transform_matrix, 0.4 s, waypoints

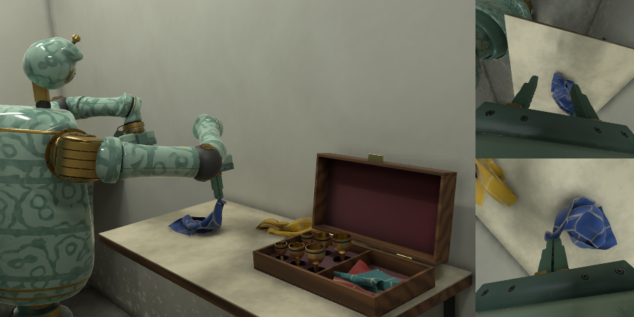R 576 -51 105, 7 -2 -100, -97 24 -7, 1. L 437 156 182, 1 -26 -97, 100 3 0, 59. Base. Camera -373 -1504 586, 57 80 -21, 80 -59 -8
right matrix: -0.239 -0.969 0.068 0.576 -0.971 0.239 -0.017 -0.051 0.000 -0.070 -0.998 0.105; gripper: 0.001
left matrix: -0.024 1.000 0.011 0.437 0.966 0.026 -0.259 0.156 -0.259 0.004 -0.966 0.182; gripper: 0.059
base: 0.000 0.000 0.000

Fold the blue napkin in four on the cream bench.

right matrix: -0.402 -0.913 0.064 0.592 -0.916 0.402 -0.014 -0.062 -0.013 -0.065 -0.998 0.085; gripper: 0.000
left matrix: -0.024 1.000 0.010 0.435 0.979 0.026 -0.203 0.146 -0.203 0.005 -0.979 0.182; gripper: 0.056
